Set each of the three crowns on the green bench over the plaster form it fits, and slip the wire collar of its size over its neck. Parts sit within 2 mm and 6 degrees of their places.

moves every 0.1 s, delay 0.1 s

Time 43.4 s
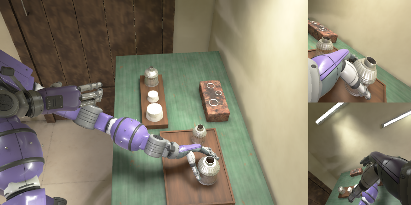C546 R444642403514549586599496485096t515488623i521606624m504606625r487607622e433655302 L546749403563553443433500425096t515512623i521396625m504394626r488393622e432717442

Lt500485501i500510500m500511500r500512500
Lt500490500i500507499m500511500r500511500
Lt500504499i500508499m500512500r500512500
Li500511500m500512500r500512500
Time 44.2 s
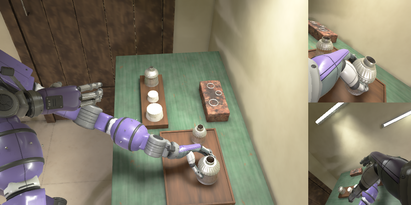C546 R444642403514549586599496485096t515488623i521606624m504606625r487607622e433655302 L546749402563553443433500425069t515495624i521412626m504410625r488412622e432717442

L500497500t501482499i500510500m500507500r500504500
L500490500t501483499e502496506
L499481503m500507499e502495512
L495473508500498500500e499497517
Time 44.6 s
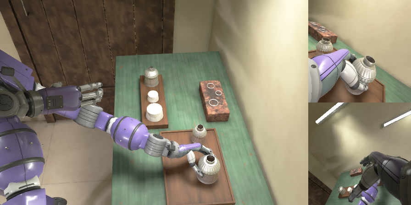C546 R444641403514549586599496485096t515488623i521606624m504606625r487607622e433655302 L546746403563553443433500425067t515494625i521412626m504410626r487412622e432717443

L489470515500496500500m500506499e495501522
L482468524500494500500
L477471531500492500500
L474473536500491500500
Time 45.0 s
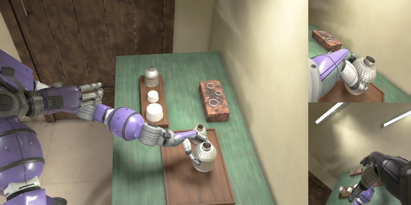C546 R444642403514549586599496486096t515488623i521606624m504606625r487607622e433655302 L541734410567553448439500421067t515494625i521412626m504411625r487413622e430717452

L473478539500491500500e483503532
L471483541500490500500e481502532
L470489542500489500500e478503530
L471495542500489500500e477504527
